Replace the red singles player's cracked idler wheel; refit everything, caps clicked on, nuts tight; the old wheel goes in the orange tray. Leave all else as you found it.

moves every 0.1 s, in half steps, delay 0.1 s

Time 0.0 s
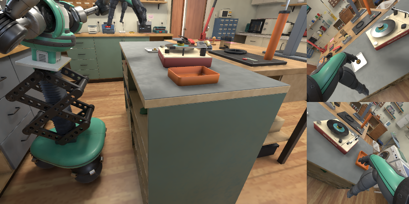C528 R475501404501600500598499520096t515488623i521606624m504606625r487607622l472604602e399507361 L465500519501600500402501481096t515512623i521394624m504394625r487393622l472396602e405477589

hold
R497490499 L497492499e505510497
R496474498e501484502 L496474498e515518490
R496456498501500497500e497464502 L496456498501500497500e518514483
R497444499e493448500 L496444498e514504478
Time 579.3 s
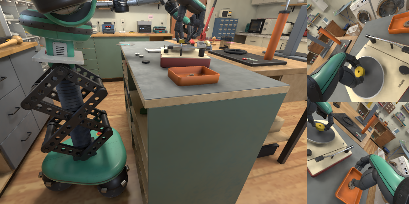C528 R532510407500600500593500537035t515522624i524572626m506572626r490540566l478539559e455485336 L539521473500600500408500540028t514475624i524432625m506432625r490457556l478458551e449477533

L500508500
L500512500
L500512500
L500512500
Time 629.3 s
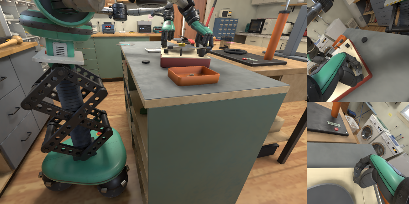C528 R561531450500600500583500444017t513531624i524563625m506562625r490542556l478541551e498479387 L517532497500600499514501599017t516470624i524439626m506438625r490458556l478458551e445488542

hold
L502498499
R503498501500498500500t504516495i499491497m500493497 L502498499501498502500t500485495i499508497m500507497
R503498501500494500500t500502500i500499500m500499500 L502498499501494502500t500499500i500501500m500501500
R503498501500488500500t500499500i500501500m500501500 L502498499500488500500t500501500i500499500m500499500
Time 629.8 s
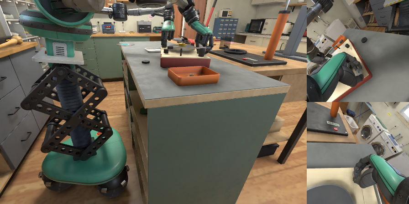C528 R561531450500600500583500445018t513529625i524563625m506562625r490542556l478542551e498479387 L517532497500600500513500599018t516472624i524439626m506437625r490458556l478458551e445488541

R503500501500480500500t500499500i500502500m500502500 L500498500500480500500t500501500i499498500m500498500
R501500502500460500500t500499500i500502500m500502500 L501498502502460499500t500501500i499498500m500498500
R500500500500428500500t500499500i500503500m500503500e481496440 L500492500502428499500t500502500i500498500m500498500e456494564
R499500498501404502500t501493499i500507500m500508500r500498502l500499501 L498490501500404500500t500506500i500490500m500493500r500502502l500501501e441484574
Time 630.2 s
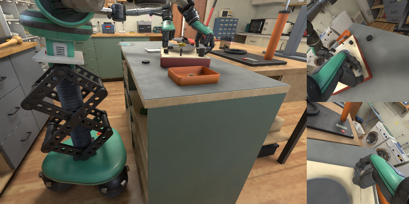C528 R561531450500600500593500464023t513527625i524565626m506564625r490542556l478542551e497479384 L518531497500600501491500600023t516474624i524436626m506435625r490458556l478458551e442489546

R498500497501396502500t501492499m500508500r500498506l500499503 L498492501500396500500t499505500i500490499r500502506l501502505
R499500498503398501500t501495499m500505500r500499506l500499503 L499498498500398500500t499503500i500493499l500501504
R500500500502402499500t501499500r500500504l501499505 L499500498499402498500i500499500l500501503
R502500499502406499500r500500502 L500500500499406498500r500500502l500500502
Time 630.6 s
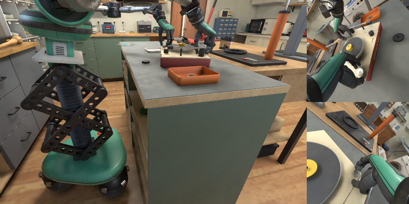C528 R561531450500600499590501543036t515521624i524572625m506572625r490540562l478540555e491480368 L517530497500600501422499562036t515478624i524427625m506428625r490460562l478460555e430482560

R500500500503408501500r500500502l500500503 L500504500500408500500i500502500r500500502e500488500
R502500499503408501500t500501500r500500502l500500502 L500510500500406500500i500501500r500500502l501500502
R503500501503406501500r500500502 L502510499500404500500r500500502
R501500502503404501500r500500502 L503502501502402499500r500500502l500500502
